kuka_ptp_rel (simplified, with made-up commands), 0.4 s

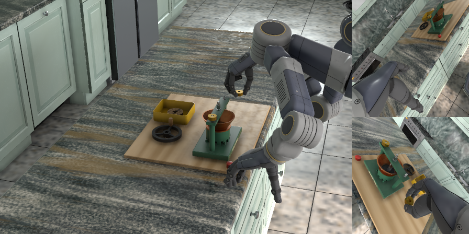R joints 34 22 6 106 29 -104 -45, 435 -364 1022, 0 -1 -100, 95 30 0, 18, tips 15 30 124, 24 62 125, 6 64 125, -10 43 56, -22 42 51. L joints -21 100 102 122 -66 -101 -135, 369 290 1084, 0 0 -100, -82 57 0, 96, tips 15 12 123, 21 -105 124, 4 -106 125, -13 -107 122, -28 -104 102. Torso joints 697. Base. Camera 384 1392 1865, 14 -87 -47, -99 -14 -3

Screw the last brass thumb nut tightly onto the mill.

R: PTP_REL {A1 -5.34, A2 8.70, A3 -3.87, A4 -4.16, A5 4.05, A6 -5.56, A7 0.27}
R: GRIP(3.8)
R: SET_thumb({thumb_x -1.4, thumb_y -7.2, thumb_z 3.1})
R: SET_index({index_x 0.4, index_y 3.9, index_z 0.3})
R: SET_middle({middle_x 0.4, middle_y 3.4, middle_z 1.5})
R: SET_ring({ring_x -0.9, ring_y 0.6, ring_z 0.1})
L: PTP_REL {A1 0.00, A2 0.03, A3 -0.04, A4 0.11, A5 -0.03, A6 -0.06, A7 -0.10}
